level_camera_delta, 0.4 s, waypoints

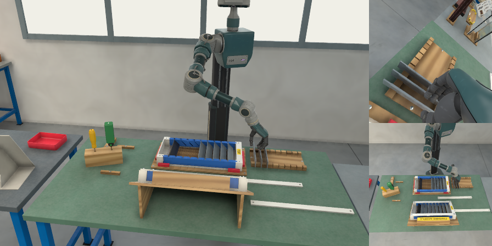R 387 834 1475, -18 98 3, 98 18 -12, 22, tips 13 23 125, 21 59 126, 4 60 126, -13 68 122, -28 70 109. Base. Camera 926, 0 43 90, 100 0 0

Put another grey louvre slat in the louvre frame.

R570530500501501519501t500500500i501500500m500500500r500500500l500500500 B500501500
